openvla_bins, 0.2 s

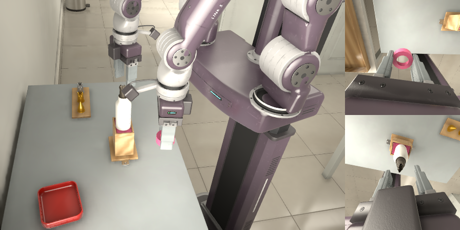R -141 -110 958, -10 78 62, -61 -54 58, 54. L -15 51 748, -10 79 61, -7 -61 79, 42. Base. Camera 798, 10 -78 -61

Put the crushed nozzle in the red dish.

127 134 130 128 126 127 125 128 128 128 128 128 128 86 128 128 128
